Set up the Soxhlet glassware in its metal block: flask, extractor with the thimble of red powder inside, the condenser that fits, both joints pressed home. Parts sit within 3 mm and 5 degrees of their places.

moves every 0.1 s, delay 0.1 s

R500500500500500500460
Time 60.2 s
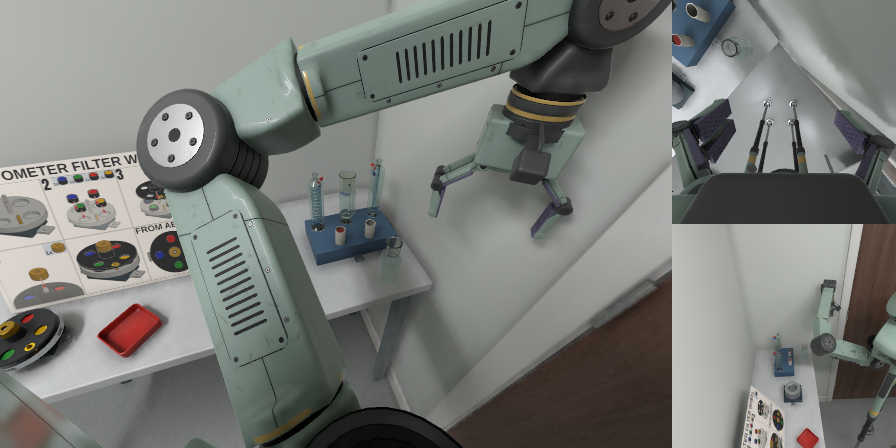C543 R550564318500600500591500458120e466534310

R497506504501498500460
R493515510503496499460
R488525517505492498460
R484533524507489498460
R481536528508487498463
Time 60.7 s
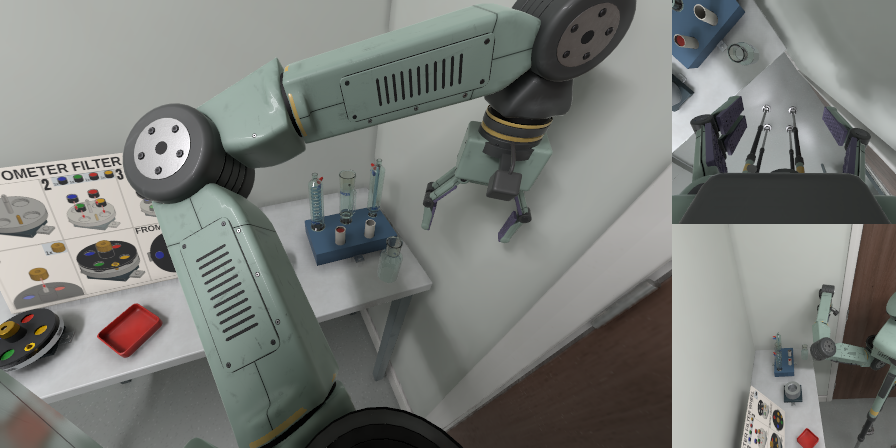C543 R547571323501600505594500466093e461537310

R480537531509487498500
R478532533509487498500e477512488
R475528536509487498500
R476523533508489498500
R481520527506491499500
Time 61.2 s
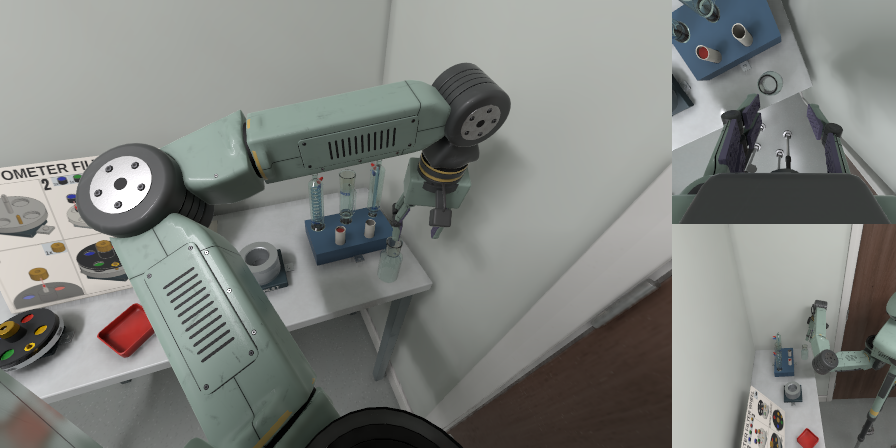C543 R535589341502598521599500489060e449545305

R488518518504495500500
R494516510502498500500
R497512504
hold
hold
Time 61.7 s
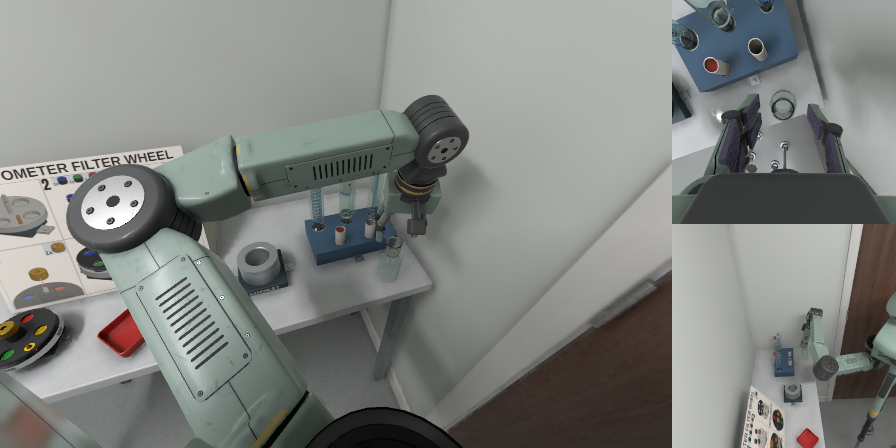C543 R530597347501597525600500495060e445550303

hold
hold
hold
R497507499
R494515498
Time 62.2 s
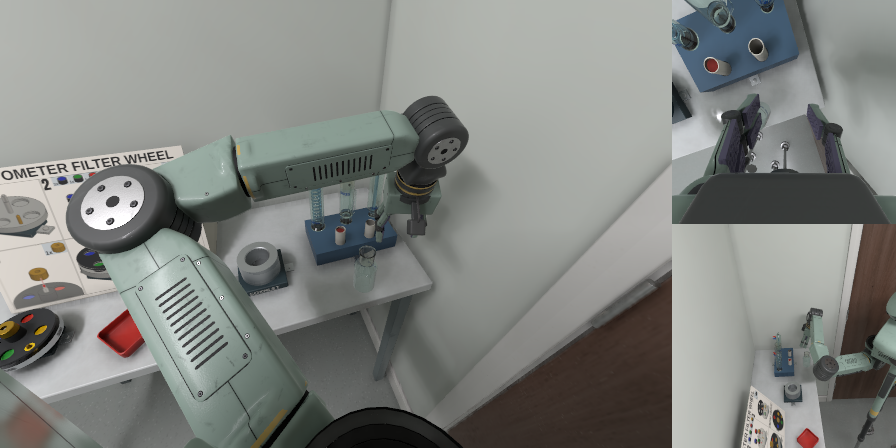C543 R530597347501597526600500495060e445550303

R495520498
R497520498
R498520498
R499514500
R500507500
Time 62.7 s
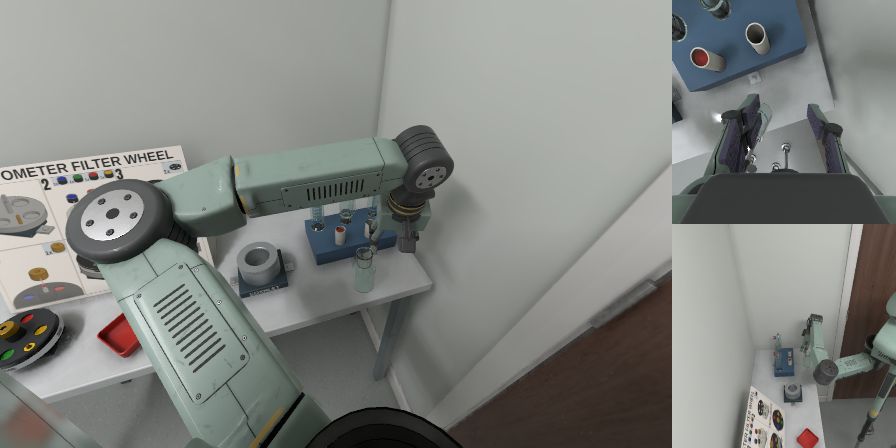C543 R528607346501597525600500495060e442554302

hold
hold
R500500500500500500470
hold
hold
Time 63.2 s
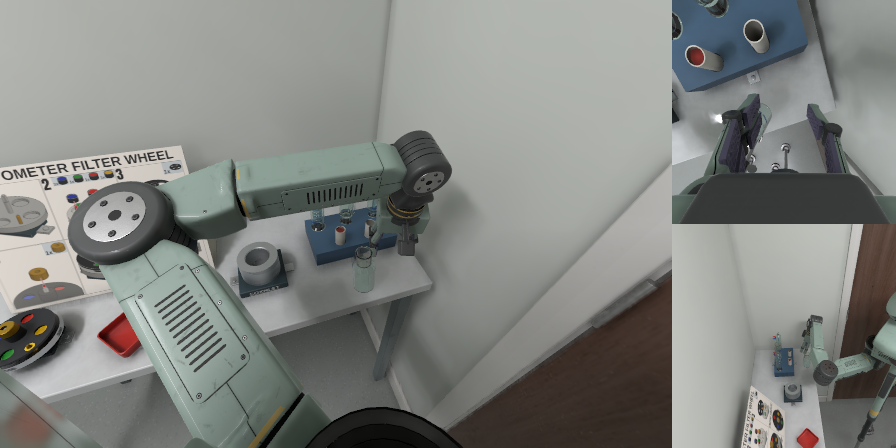C543 R528608346501597526600500496058e442555303

hold
hold
hold
hold
hold
R500488500
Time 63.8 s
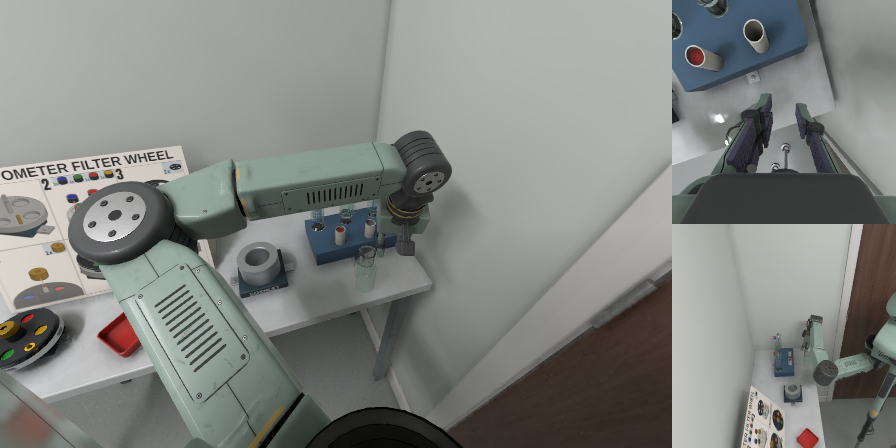C543 R528608346501597525600500495030e442555303

R499477500500500500530
R495471498
R490473496
R480483492
R472495488
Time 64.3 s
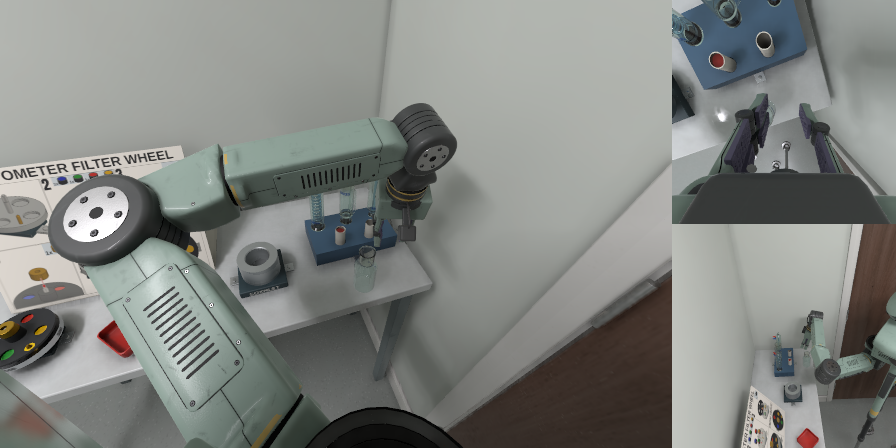C543 R526597346501597526600500495044e441551300

R473502488
R481502492
R491502496500500500500
R497501499
hold
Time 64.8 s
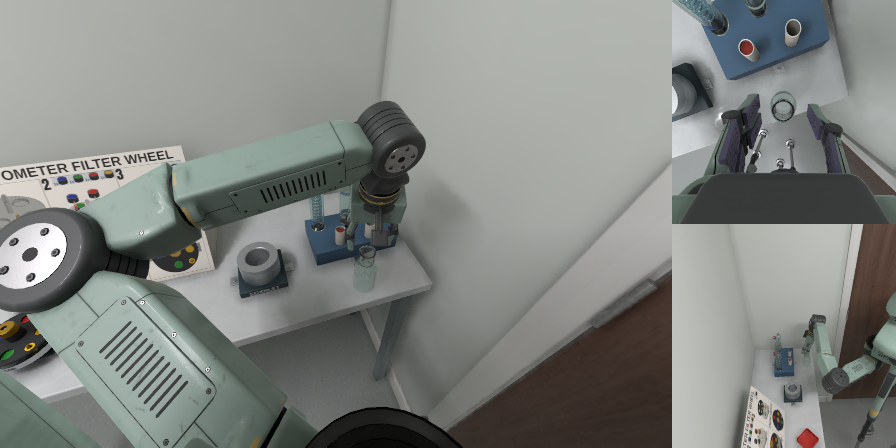C543 R515596341502597526600500495060e432554290

hold
R500508500
R500516500
R500520499
R500520499
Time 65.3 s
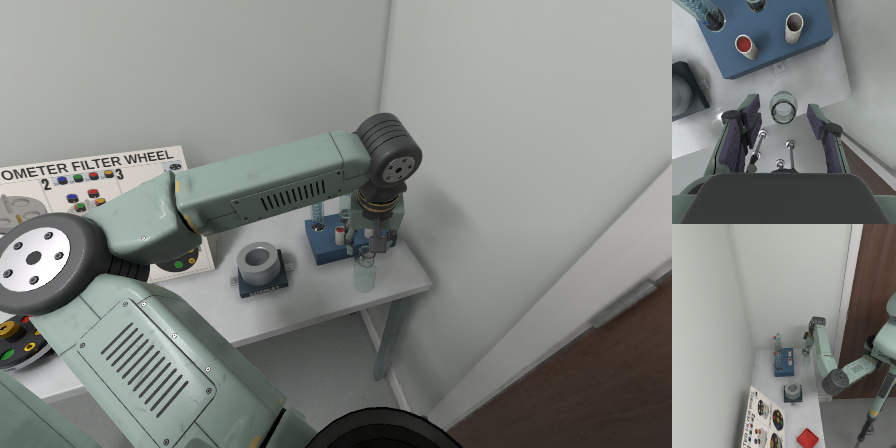C543 R515601341501597526600500496060e432555290

R500518500
R500514500
R500507500
hold
hold
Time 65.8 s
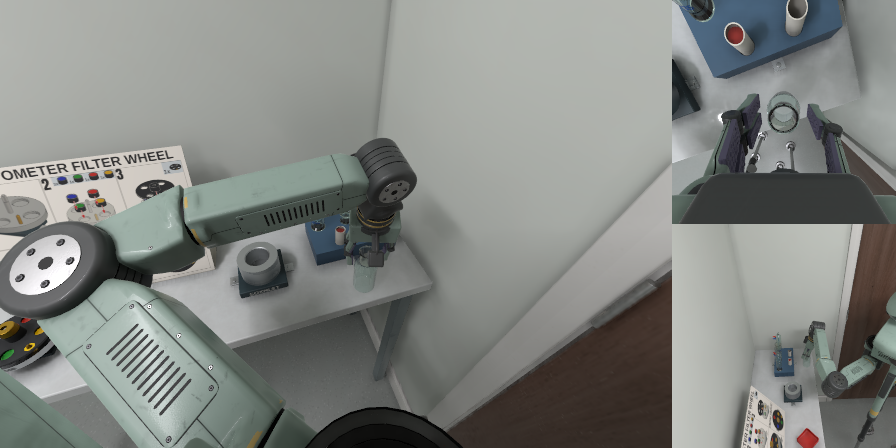C543 R515608341501597526600500496060e431559291

R500500500500500500470
hold
hold
hold
hold
hold
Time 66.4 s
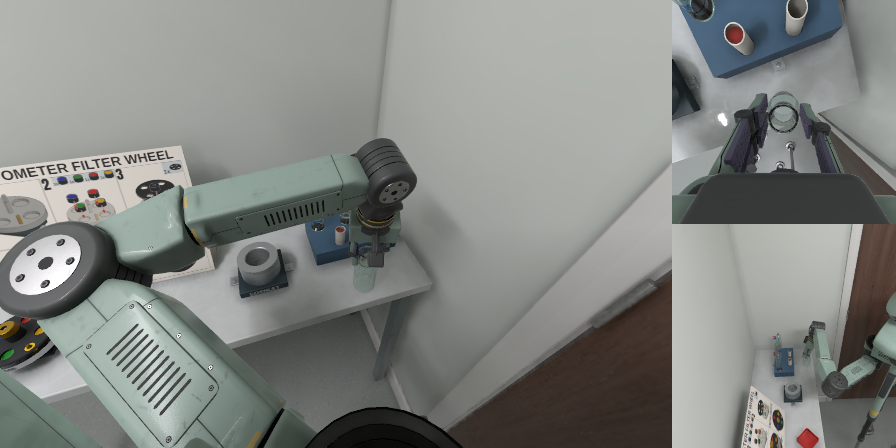C543 R515608341501597526600500496037e431559291

hold
hold
R500500500500500500493
R500500500500500500504
hold
hold
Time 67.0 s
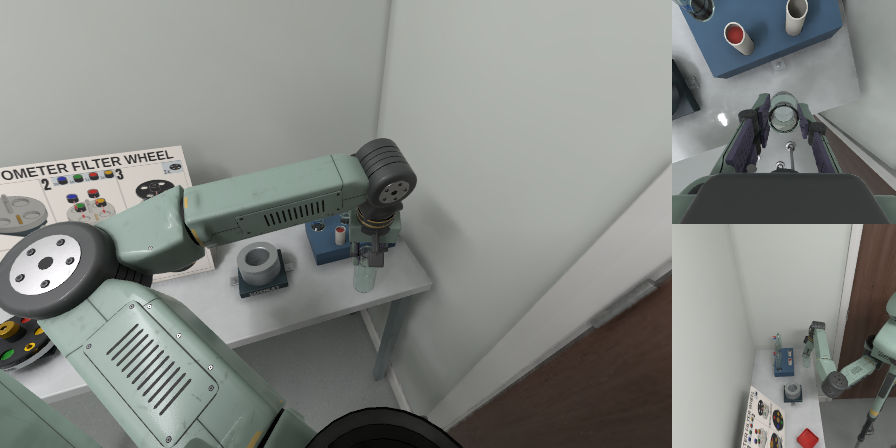C543 R515608341501597526600500496034e431559291

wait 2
R499488500
R495475501
R485466502500499500500
R473465503500498500500
R461473504500497500500
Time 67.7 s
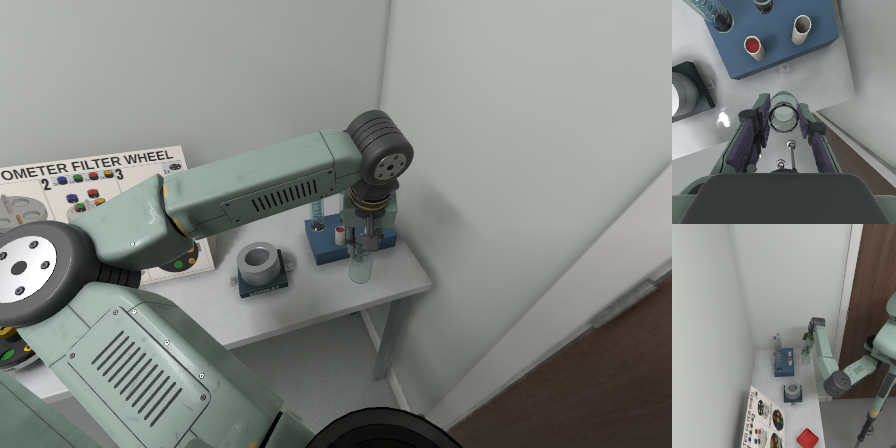C543 R511597341501597526600500496034e430556288

R452482505500496500500
R447487506500495500500
R444489506500494501500
R445490506500494501500
R446491506500495501500e492496469
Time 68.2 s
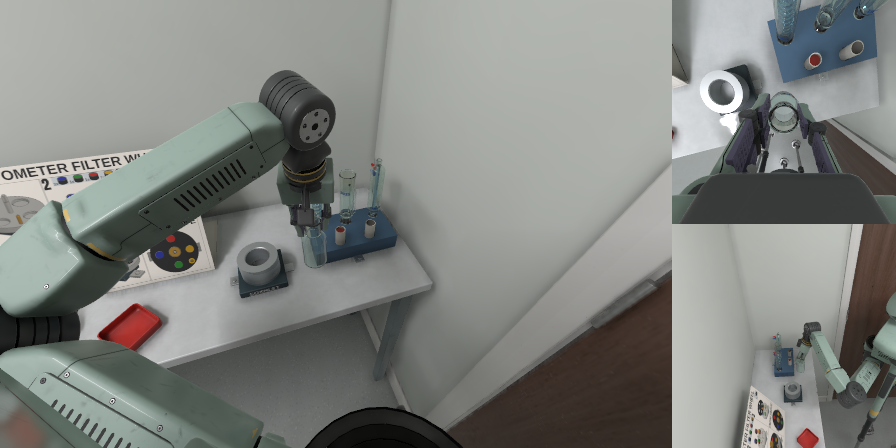C543 R484588344499597526600499505034e422558272

R445492507500496501500e494488466
R447493506500496501500e496493474
R454498505500497500500e496502481
R463504504500497500500e496507487
R477508502
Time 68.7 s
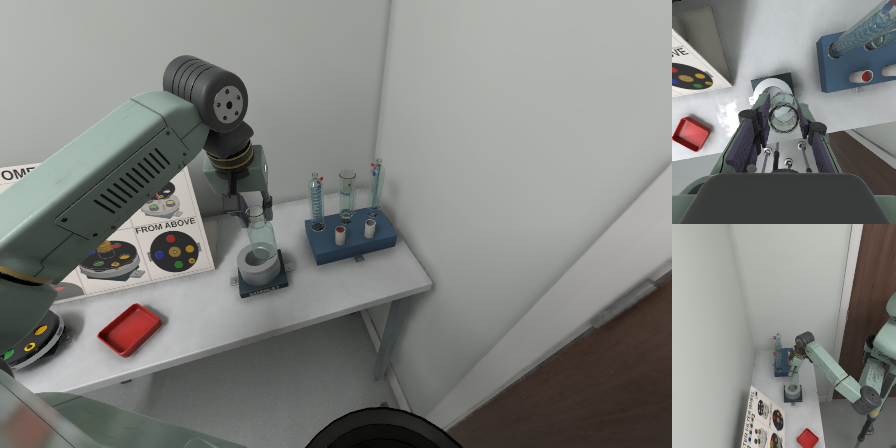C543 R457585347498597525599499512034e419557258

R491510501
R499507501
hold
R501500500
hold
R500500500
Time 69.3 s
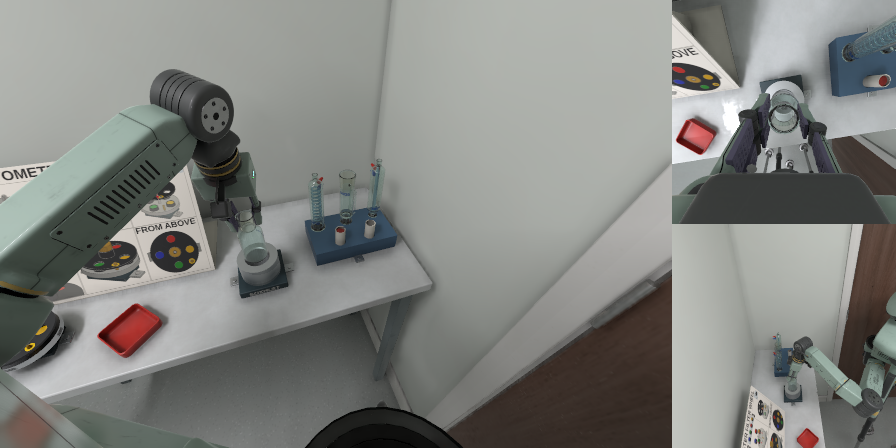C543 R453589348497597525599500513034e418560256

hold
R500501500
R500506500
R500512500501500500500
R500517500
R500518500
R500518500
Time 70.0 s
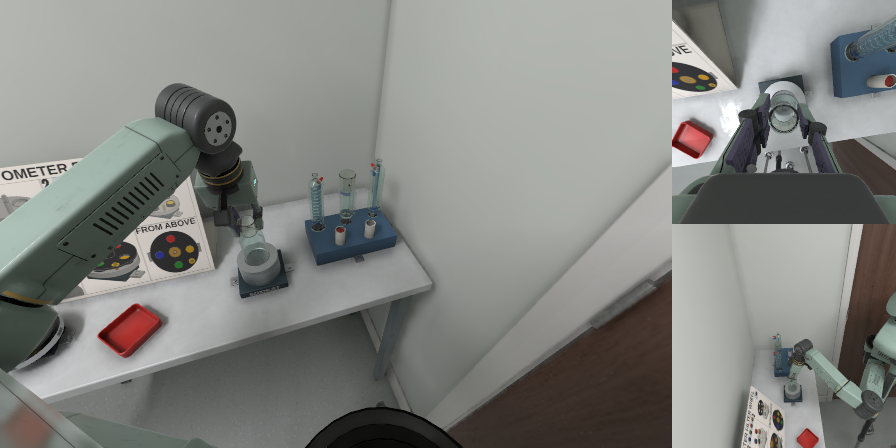C543 R453593348497596526599500513034e417563255

R500515500
R500512500
R500508500
R500504500
hold
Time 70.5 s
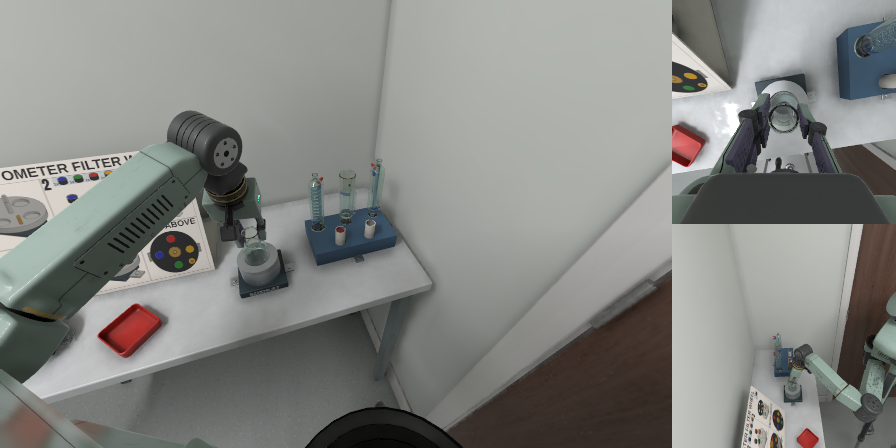C543 R453601348497596526599500513034e416567254

hold
R500500500500500500524
hold
hold
hold
hold
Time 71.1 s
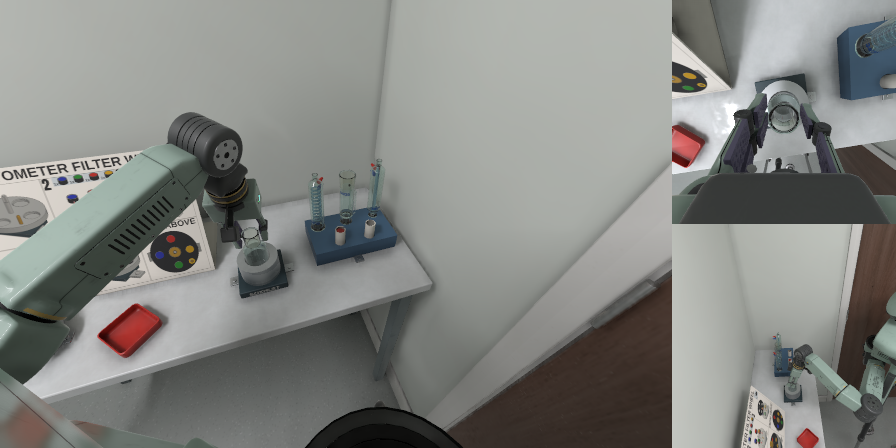C543 R453601348497596526599500513046e416567254

hold
hold
hold
R500487500
R501474500500500500504
R505464502
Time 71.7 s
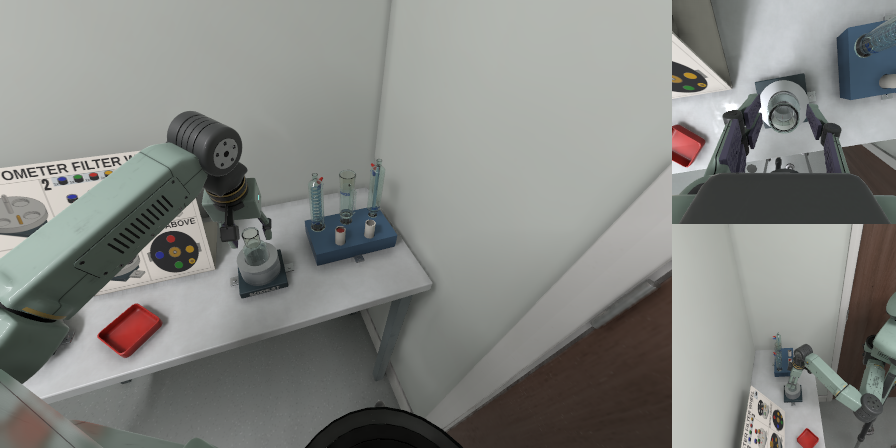C543 R453599348497596526599500513058e417566254

R511462507500501500500
R525469515503504500500
R538480522505507500500
R546486526506508500500
R549487528507508500500
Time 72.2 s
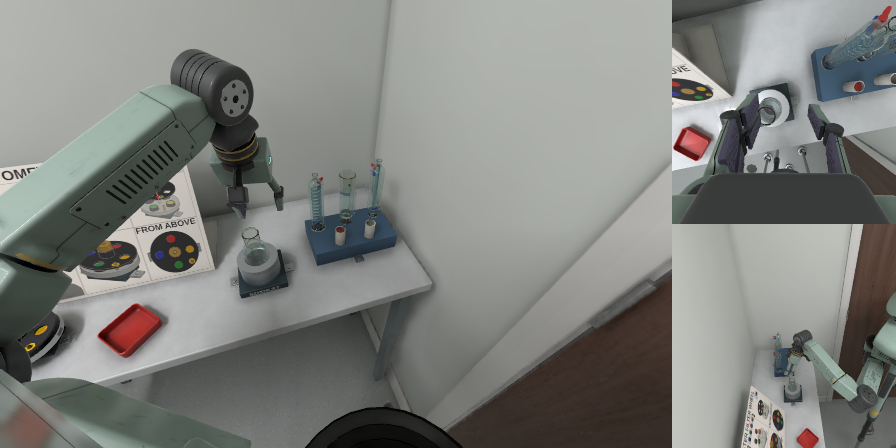C543 R463583354499595530600499508062e420556263

R548487528508508500500
R548487528508509500500
R548489528506508500500
R549492528505506500500
R543498526505505499500
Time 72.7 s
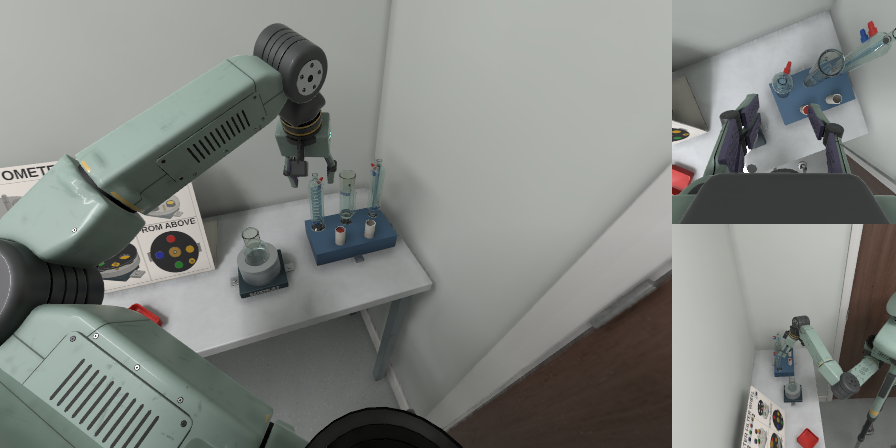C543 R489576369503591541600500492062e429551282

R536504524505505499500
R523510518504504500500
R512513513
R503509506
R500503502500500499500
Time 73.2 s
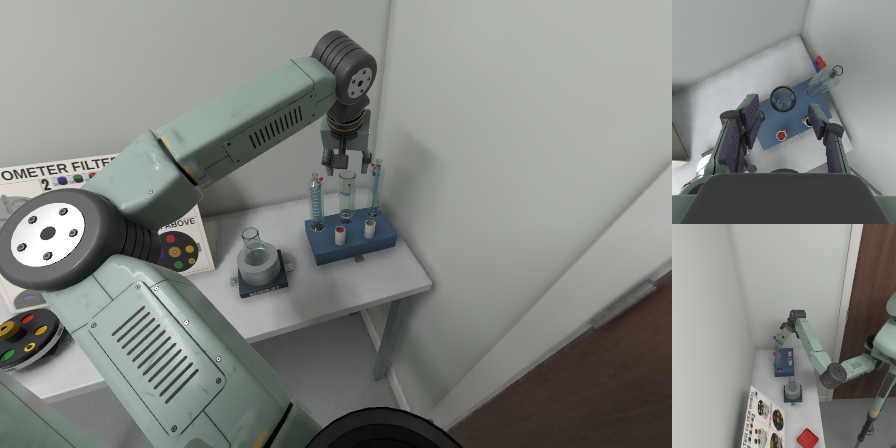C543 R505578379506588546599501485062e436551294

hold
hold
R500500500
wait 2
R500509504
R500517508
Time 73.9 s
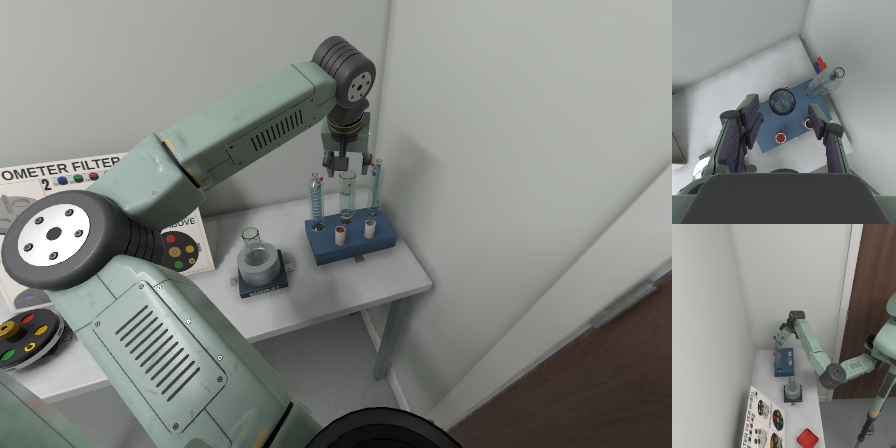C543 R505579380507588546599500485062e436551294

R501522511
R501521511
R501518510
R501514507
R501508504
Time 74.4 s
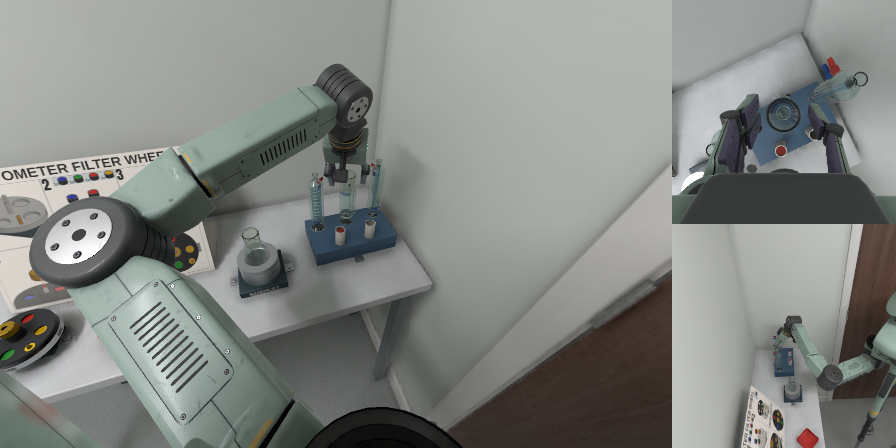C543 R505589385507588546599500485062e437556297

hold
hold
R500500500500500500466
hold
hold
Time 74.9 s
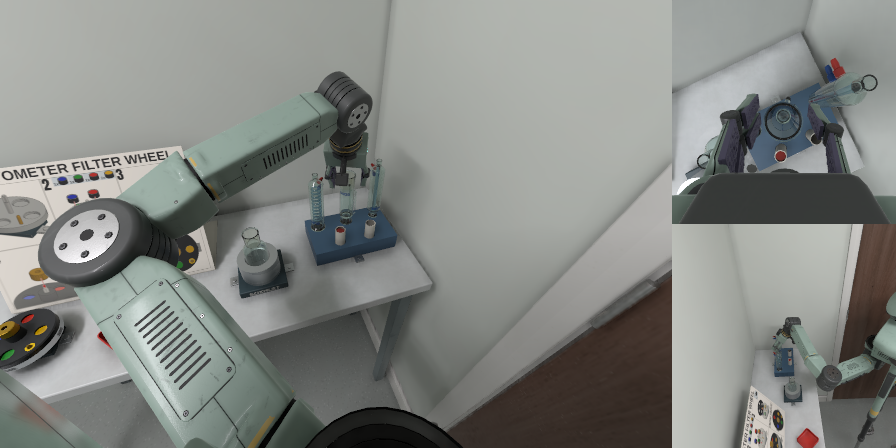C543 R506591386507588546599500485060e437557298

hold
hold
hold
hold
hold
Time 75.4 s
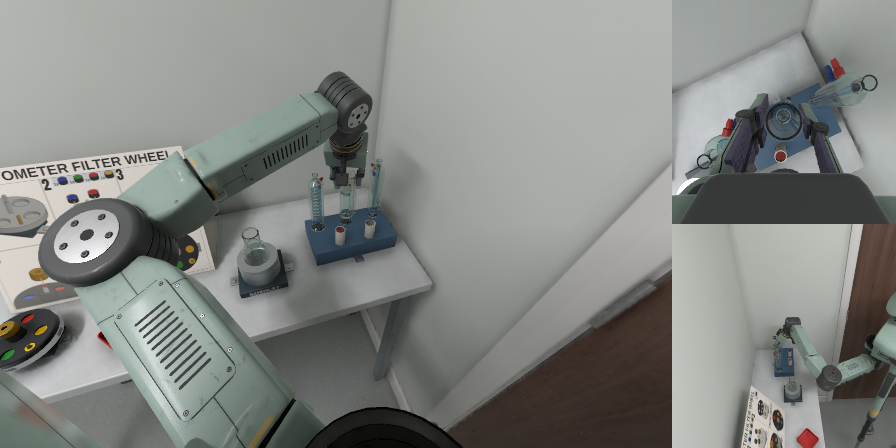C543 R506591386507588546599500485039e437557298

hold
hold
R500487500
R499474499
R499462497
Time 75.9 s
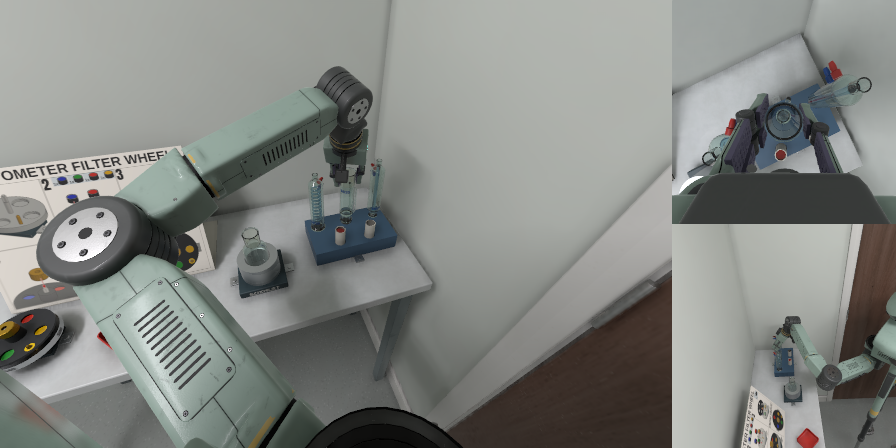C543 R506588386507588546599500485038e437556298

R498457492500499500500
R495459482500495500500
R490467471500490500500
R483475461500487500500
R477482456500485500500
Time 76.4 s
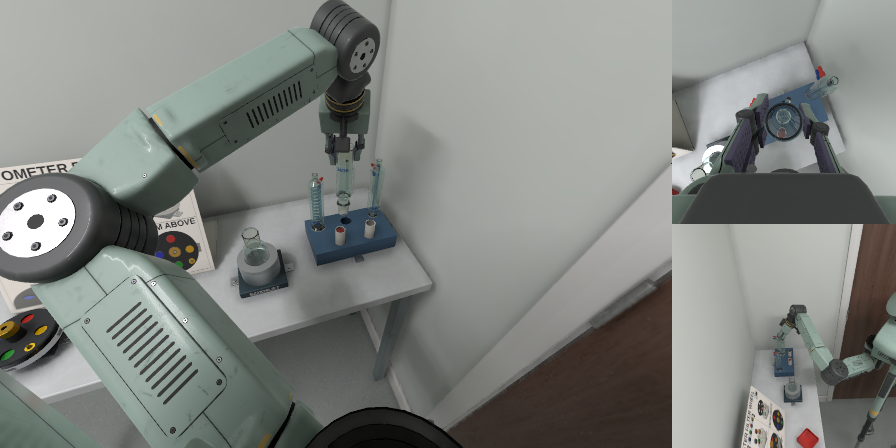C543 R503568377503588547600500495038e438545293

R469486460500485500500
R461486466499484500500
R456487473499483500500e486502472
R453487477500482500500
R450487481500482500500
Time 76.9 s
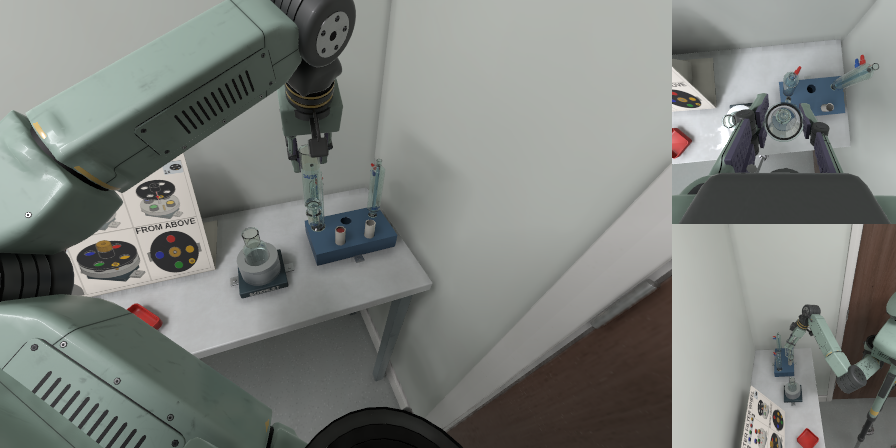C543 R484560358489588546597499524038e430541275

R449487483499483500500e491502476
R448487485499483501500e492504479
R451489487500484501500
R462493490500488500500
R475498494500493500500
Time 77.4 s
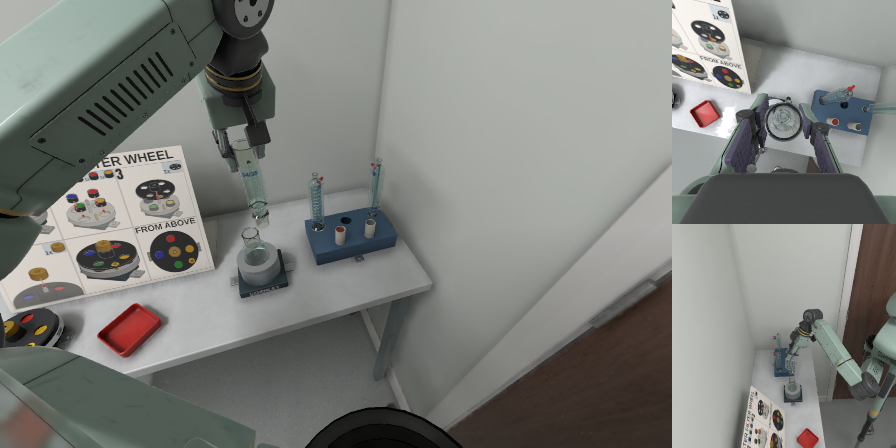C543 R458554350476588541586500551038e425542262

R486505497500496501500e498500491
R494509499e499498491
R499507500e500498494
R500502500e500499497
hold
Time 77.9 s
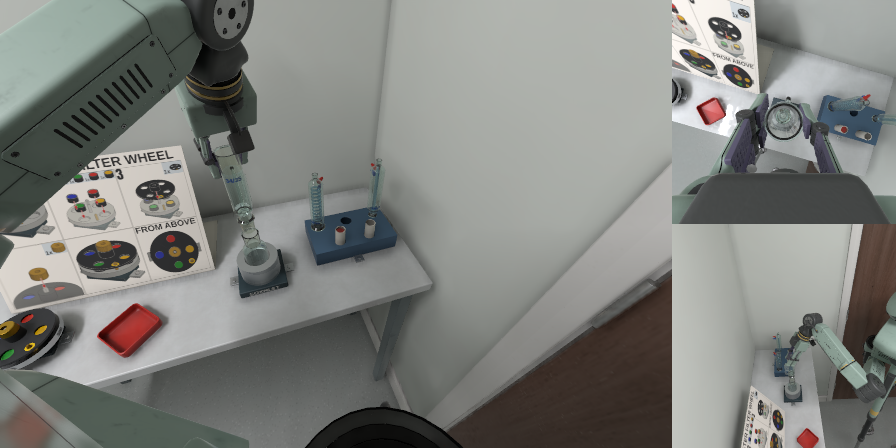C543 R453556349474588539583500555038e424542257

hold
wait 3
R499506499500500499500
R499513498
R499517499
R500517500
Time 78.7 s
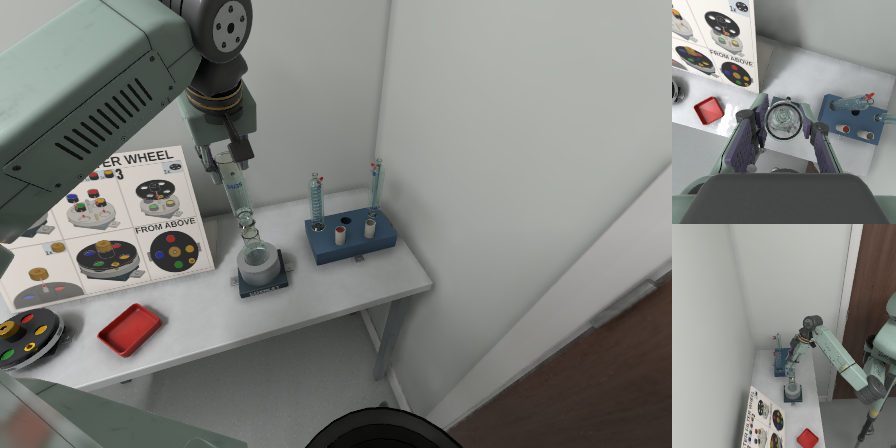C543 R452560348475588540583499555038e423544256

R500514500
R499510500
R499509500
R500508501
R500510501
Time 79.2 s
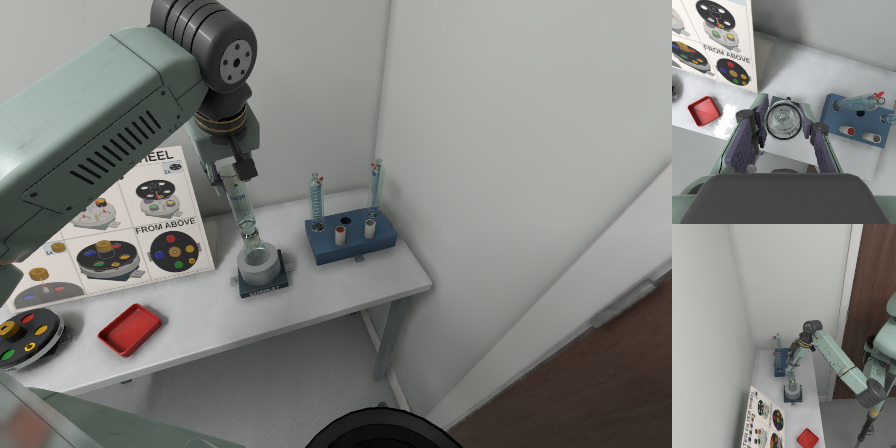C543 R452566349474588540583499555038e422547255

R500513502
hold
hold
R499509501
hold
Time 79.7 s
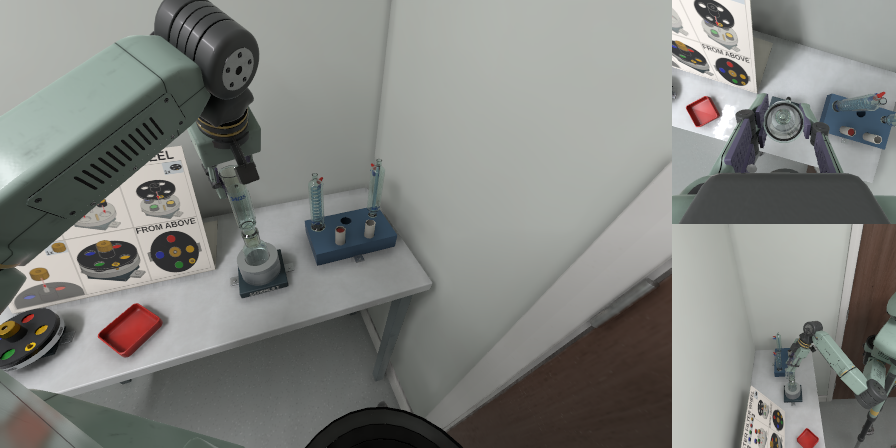C543 R452567349474588540583499555038e421548255

R500508501
R500503500
R500499499
R500498499
hold
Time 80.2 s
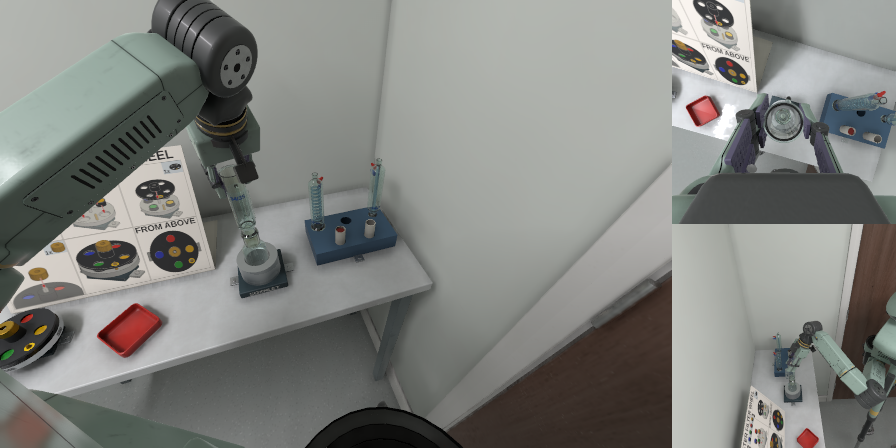C543 R452566348475588540583499555038e421548255

R501498500
hold
R500499500
hold
hold
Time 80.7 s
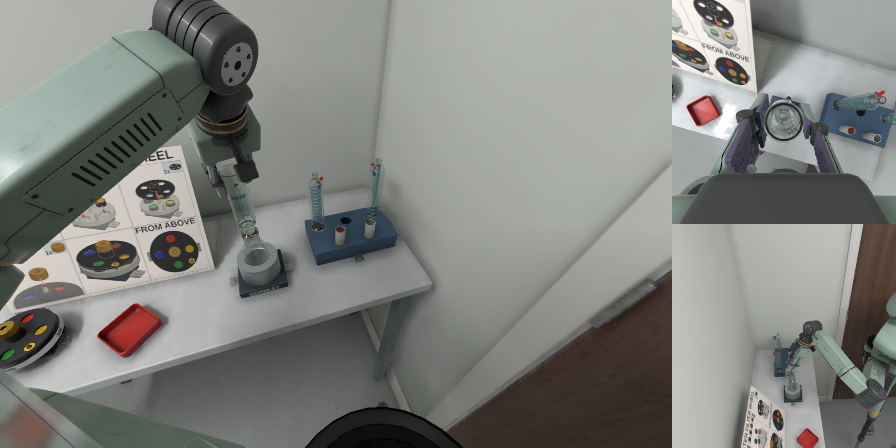C543 R452566349475588540583499555038e421547255

hold
R500501500
R500502500500500500524
hold
hold
hold
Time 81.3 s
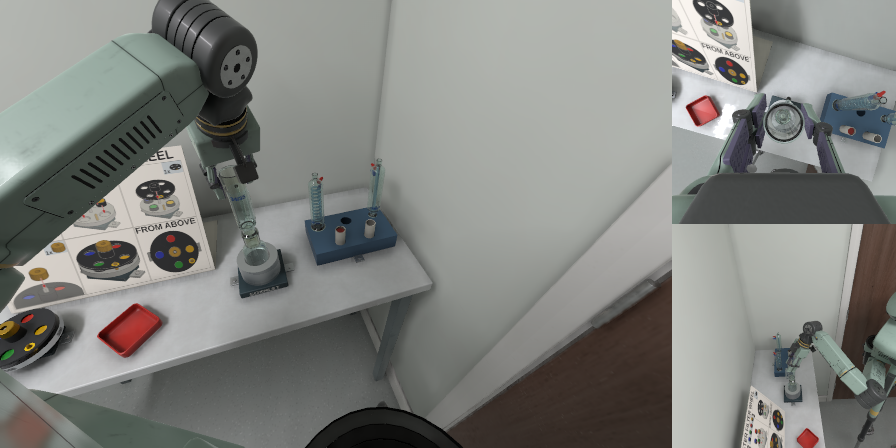C543 R452567349475588540583499555048e421548255

hold
hold
hold
hold
R503489495
R507477489
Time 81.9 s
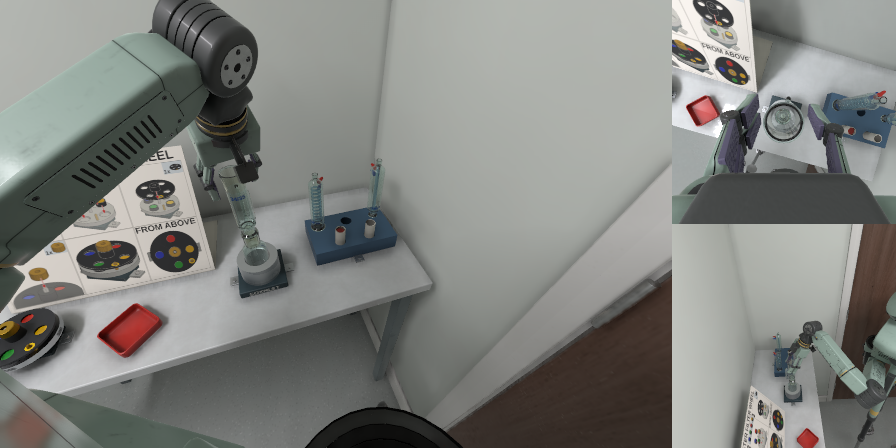C543 R452566348475588540583499555062e421548255

R511468485
R516468484499501500484e506487504
R525482486498503500500e504493509
R535499489498506499500
R543515494498509499500
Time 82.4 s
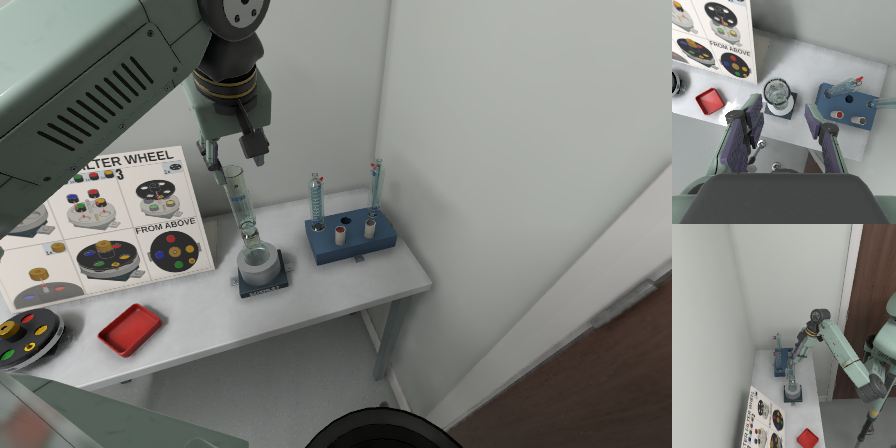C543 R462554341476589539585499552050e424542256

R545525500497510499500
R545533507497510499500
R540536513497510499500
R536538519496512499500
R532539523496513498500
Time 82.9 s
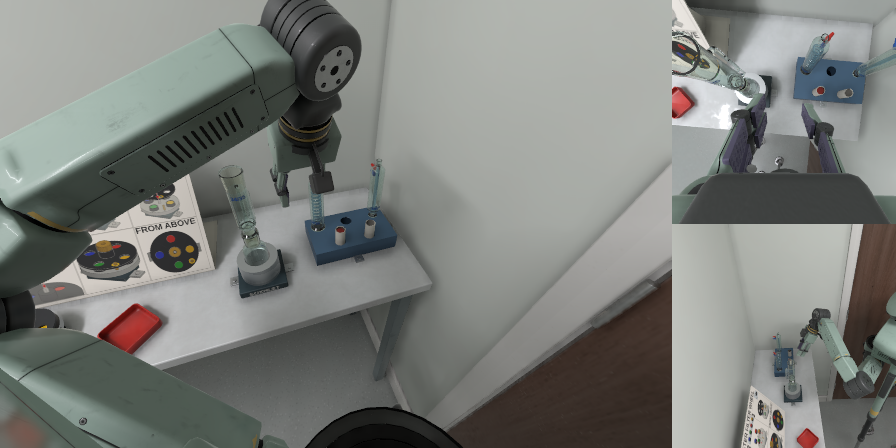C543 R484569344484591538593501536046e426543267

R528541527497512498500
R524540529498511499500
R521539529497512499500
R518538528497512498500
R513538523499508499500
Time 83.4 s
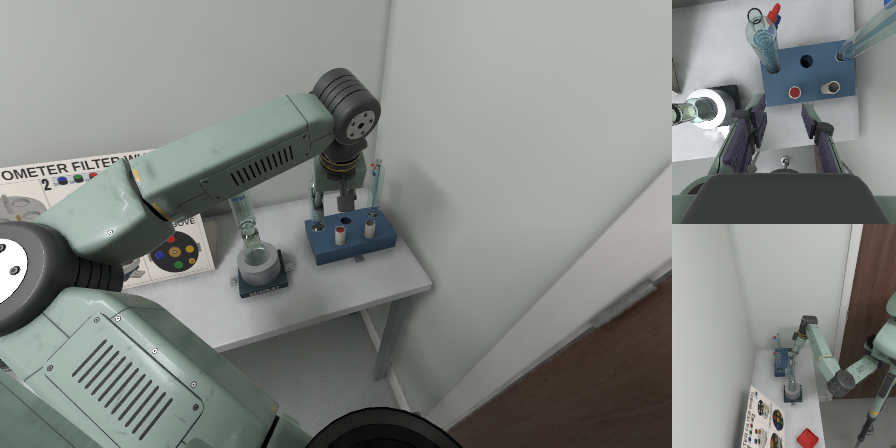C543 R498590358494594534599501515046e429552284

R508535516500503499500
R504527508500501500500
R501519504
R500511501
hold
